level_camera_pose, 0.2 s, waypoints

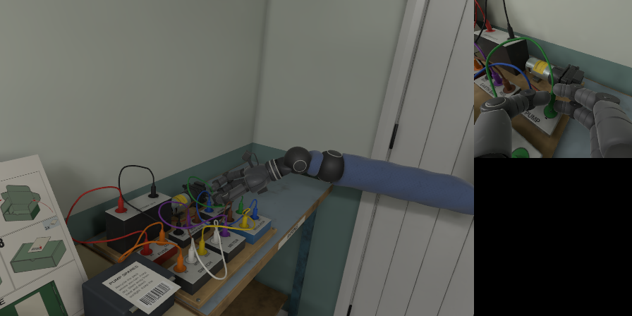R -34 417 849, -86 50 4, 4 -1 100, 3, tips 0 -15 159, 15 9 161, -15 12 160. Base. Camera 1304, 3 33 94, 100 -8 0
R491604462414550504504499600003t500500500i500500500m500500500 B500500500

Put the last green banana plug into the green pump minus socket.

R493604462413550504504499600000t500504498i500497498m500498499
